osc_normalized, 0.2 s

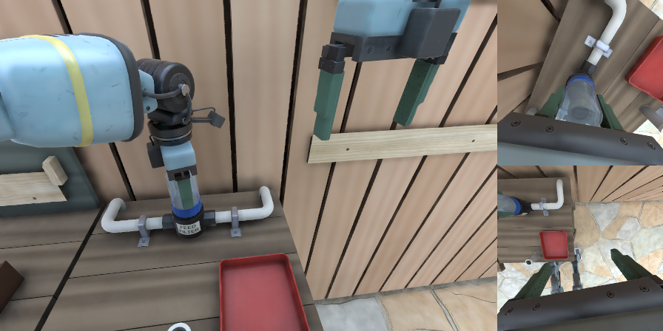R 440 -246 1064, 0 0 -100, 0 -100 0, 110. L 612 -20 872, 0 0 -100, -100 -7 0, 57. Base. Camera 240 -28 1180, 77 -26 -58, -32 -95 0

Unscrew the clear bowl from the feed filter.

[0.000, 0.000, 0.000, 0.000, 0.000, 0.000, -1.00, -0.005, 0.002, 0.000, 0.000, 0.000, 0.007, -0.31, 0.000, 0.000, 0.000]
